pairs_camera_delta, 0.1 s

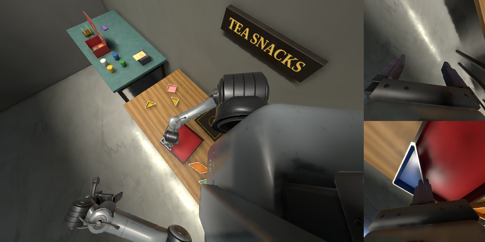R -80 161 873, -11 36 92, 99 0 12, 2. L -365 376 618, -6 30 95, 100 8 4, 94. Base. Head -83 69. Camera 1761, 0 -36 -93

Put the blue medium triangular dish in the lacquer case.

R: position x=+0 y=+5 z=+12 rotation rx=+0.0 ry=+0.0 rz=+0.2 grip=-2 | base forward=+0 left=+0 turn_left=+0.0
